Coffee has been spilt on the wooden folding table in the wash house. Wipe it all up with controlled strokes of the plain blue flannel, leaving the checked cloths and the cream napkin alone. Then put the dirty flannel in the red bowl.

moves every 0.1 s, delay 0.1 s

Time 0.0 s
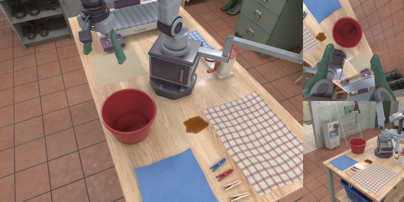C551 R466605374500600500408501539100

hold
R503504496500499500500
R508510490500497500500
R515519482500494500500
R522527473500492500500
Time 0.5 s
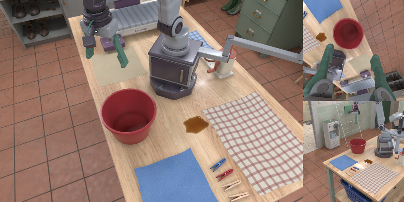C551 R469609370500600500406500534100

R526532468500490500500
R527534467500489500500
R527534467499490500500
R527534466499490500500
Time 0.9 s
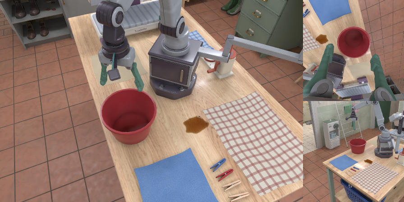C551 R479622357500600500402500521100

R527534466499489499500
R527534466499489499500
R528534466499490500500
R528534466499490500500
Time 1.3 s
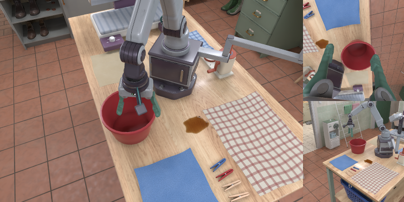C551 R493639341500600500400500504100

R527534466499489500500
R527535465499489500500
R527534466499490500500
R525532468500490500500
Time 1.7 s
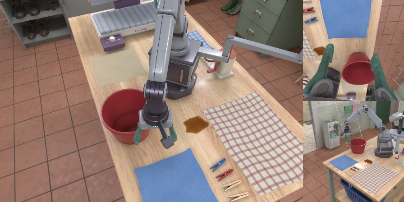C551 R504653328500600500401500490100

R522529471499488499500
R519526475499485499500
R517526477499487500500
R517530477499491500500
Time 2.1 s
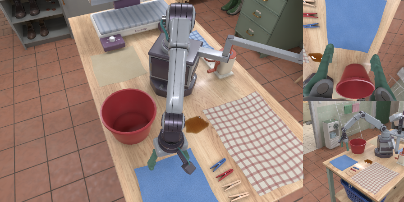C551 R514665317500600501404500471100

R517537478
R516544479
R513547483
R509548488
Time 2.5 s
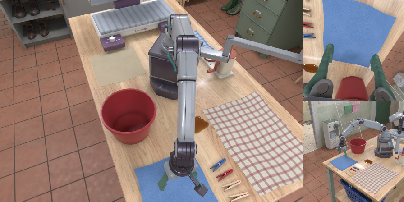C551 R521685307500600501406500466100

R505541493499500500500
R502529497
R500516499
R500507499
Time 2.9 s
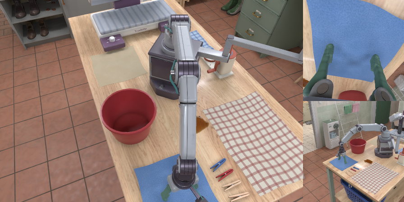C551 R523698306500600500406500466100

R500501499
hold
hold
R500501500
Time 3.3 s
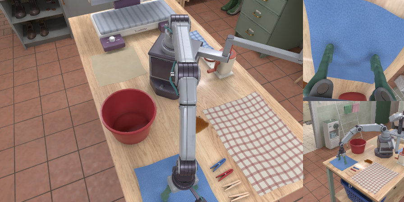C551 R523699305500600500406500466100

R500504500
R500506500
R500506500
R500505500
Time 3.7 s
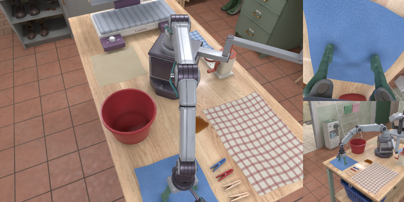C551 R523700305500600500406500466100

R500505500
R500500500
hold
hold
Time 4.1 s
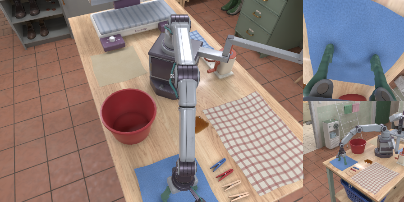C551 R523701305500600500406500466100

hold
hold
hold
R500501500
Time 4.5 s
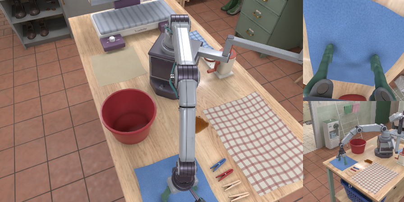C551 R523701305500600500406500466100

R500502500500500500490
R499501501500500500490
R499501502500500500490
R499501502501500500490
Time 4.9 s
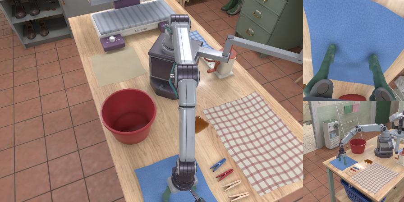C551 R523700305500600499406500466086

R500501502501500500490
R500501502500500500490
R500501502500500500490
R499502502500500500490
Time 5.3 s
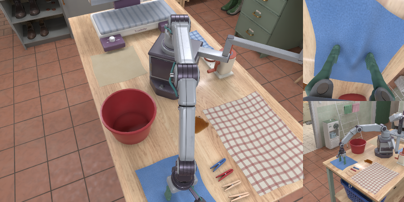C551 R523700306501600500406500466067

R499502502500500500490
R499503503501500500490
R500503503501500501490
R500504503501500501490
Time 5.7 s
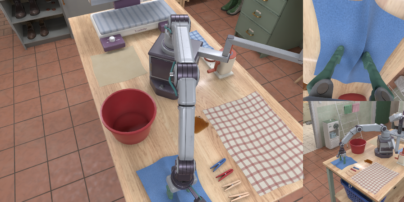C551 R522700306500600500406500466049

R500504503500500500490
R499504503500500500490
R499505503501500500490
R499505502501500500490
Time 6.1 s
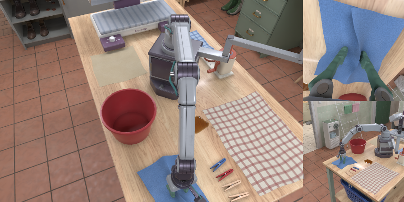C551 R522700306500600499406500466029

R499504502501500500490
R499504502500500500490
R500504501500500500490
R500503501501500500493
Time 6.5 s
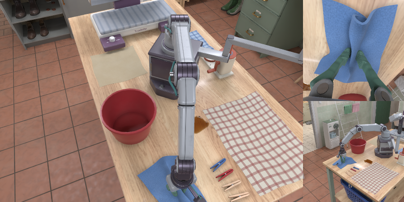C551 R522701307500600499406500466010

hold
hold
R500494503
R499483506
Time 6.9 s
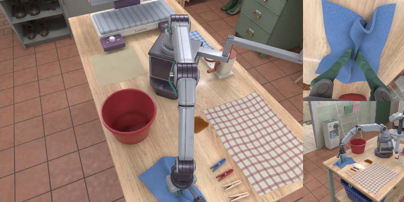C551 R522700307500600500406500466006

R499468508
R498456511
R498450515
R497449519
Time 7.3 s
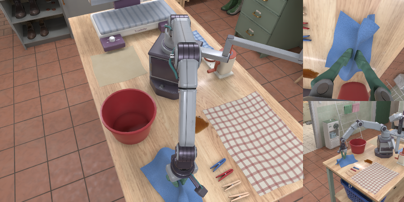C551 R522685311500600500406500466006

R496455529500499500500
R494465540
R493478548
R492489553
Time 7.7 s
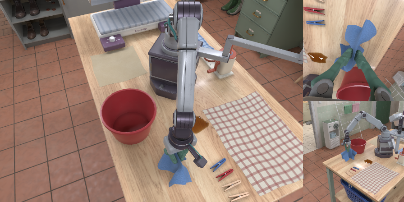C551 R519667328500600499406500465006

R493499555
R493506554501499500500
R495513549
R497520542
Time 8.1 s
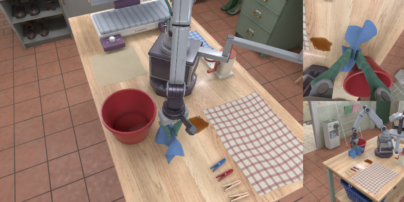C551 R516668348500600499407500464006

R500528534
R504534527
R508532522
R511527518
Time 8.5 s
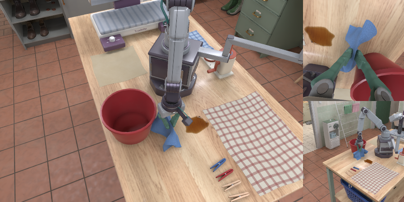C551 R517681362500600500407500464006

R512523516
R512521516
R514520516
R515519516
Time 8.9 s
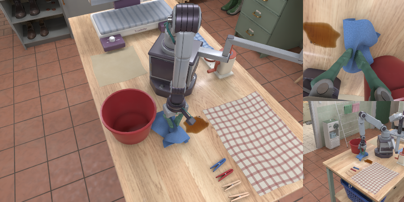C551 R522691370500600500407500464006

R514517514
R512515512
R508510507500500500490
hold
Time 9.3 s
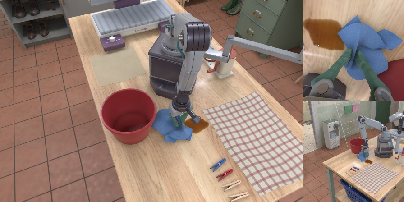C551 R528698375499600500407499464005

hold
hold
hold
hold
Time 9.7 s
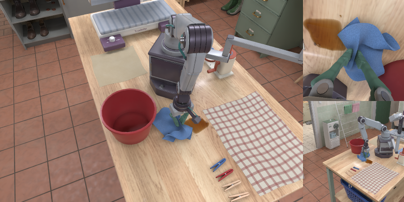C551 R528698376499600500407499464004

hold
hold
R504501502
R512501505
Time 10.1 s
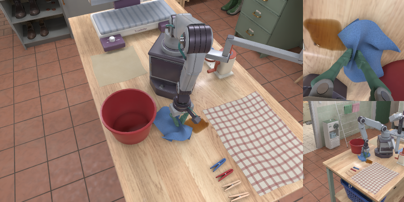C551 R528698376499600500407499464004

R518501508
R521501509
R522501510
R523501510
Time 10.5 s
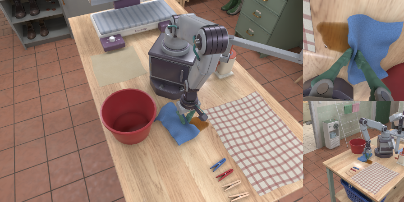C551 R537699380499600499407499464004

R523501510
R522502510
R522502510
R523501510
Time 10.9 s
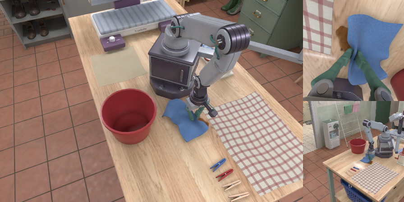C551 R546699384499600499407499464004

R523501508
R523501506
R519501498
R512502486
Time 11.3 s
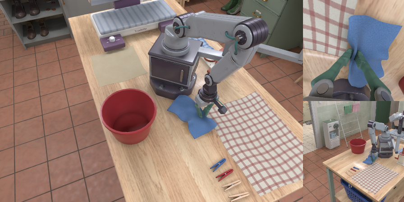C551 R555699387499600500407499464004

R500501482
R487501484
R479502487
R476501489
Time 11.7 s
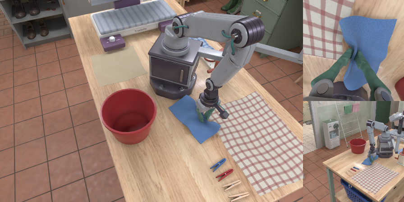C551 R553699380500600500407500464004

R475501490500500500500
R475502490
R476502491
R476501491
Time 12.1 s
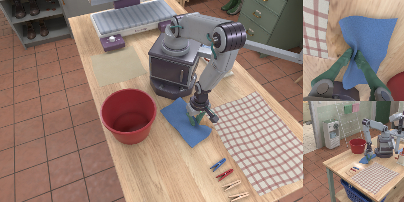C551 R543699376500600500407500464004

R479501487
R486502483
R498502483
R510501487
